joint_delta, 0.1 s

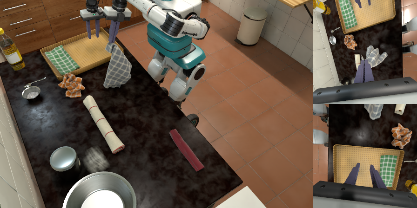R joints 103 64 -86 120 -86 96 -26, 414 -278 937, 15 -2 -99, 98 -13 15, 40. L joints 122 16 -86 96 103 -94 -15, 441 2 1077, 34 -4 -94, -93 12 -35, 2. Torso joints 277. Base. Camera 974 1015 1897, -41 -50 -77, -77 63 0

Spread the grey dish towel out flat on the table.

R501477504491508503516500 L476534491530494505493498 B500500500
